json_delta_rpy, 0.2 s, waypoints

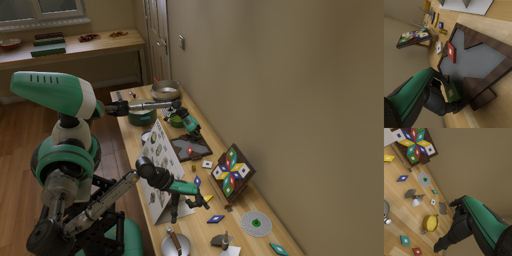R 470 -468 320, 13 -44 -89, 96 26 1, 72, tips 15 -12 123, 15 106 124, 6 43 74, -10 40 66, -21 39 60. L 632 288 34, 47 14 -87, -18 98 6, 28, tips 15 -17 125, 15 -75 125, 7 -45 63, -10 -43 56, -22 -42 51. Base. Camera 382 -1036 1073, 14 80 -59, 98 -18 -2

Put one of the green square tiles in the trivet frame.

{"right": {"position": {"x": 0.2, "y": -0.1, "z": -0.1}, "grip": 0.74, "thumb": {"thumb_x": -0.2, "thumb_y": 0.3, "thumb_z": 0.1}, "index": {"index_x": 0.2, "index_y": 0.1, "index_z": 0.4}, "middle": {"middle_x": 0.0, "middle_y": 0.0, "middle_z": -0.1}, "ring": {"ring_x": 0.0, "ring_y": 0.3, "ring_z": 0.1}, "little": {"little_x": 0.8, "little_y": -0.1, "little_z": 0.0}}, "left": {"position": {"x": 1.9, "y": 1.0, "z": -3.4}, "grip": 0.14, "thumb": {"thumb_x": 0.9, "thumb_y": -14.0, "thumb_z": -2.2}, "index": {"index_x": 1.2, "index_y": 12.1, "index_z": -2.4}, "middle": {"middle_x": 0.0, "middle_y": 0.0, "middle_z": -0.1}, "ring": {"ring_x": -0.5, "ring_y": 0.5, "ring_z": 0.7}, "little": {"little_x": 0.8, "little_y": 0.8, "little_z": 0.6}}, "base": {"forward": 0.1, "left": -0.1, "turn_left": 0.0}}
